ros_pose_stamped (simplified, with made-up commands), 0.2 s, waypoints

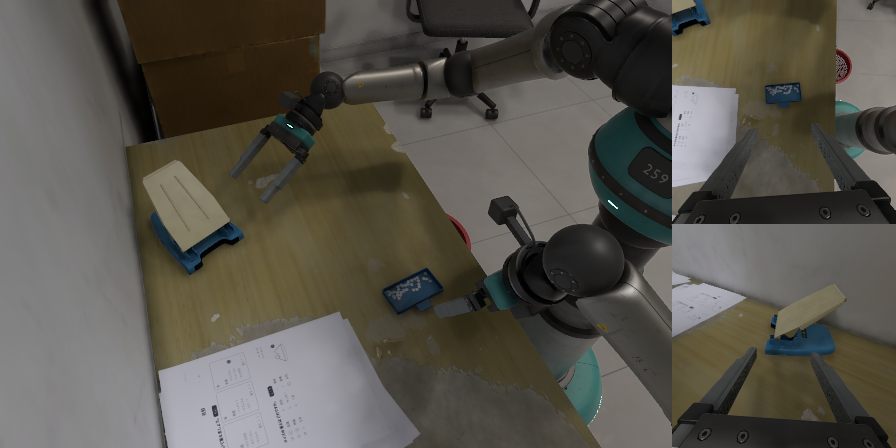R 439 -475 822, 87 17 -46, 19 -98 -1, 79. L 318 -51 892, -4 -41 -91, -100 9 0, 80. Camera 680 124 1475, -38 -51 -77, -82 57 2
right_pose: {position: {x: 0.4395, y: -0.4746, z: 0.8222}, orientation: {x: -0.852, y: -0.078, z: -0.516, w: 0.052}}
right_gripper: {position: 0.0788}
left_pose: {position: {x: 0.3181, y: -0.0511, z: 0.8916}, orientation: {x: 0.658, y: -0.722, z: 0.142, w: 0.159}}
left_gripper: {position: 0.0796}

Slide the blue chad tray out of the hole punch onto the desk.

finished: true
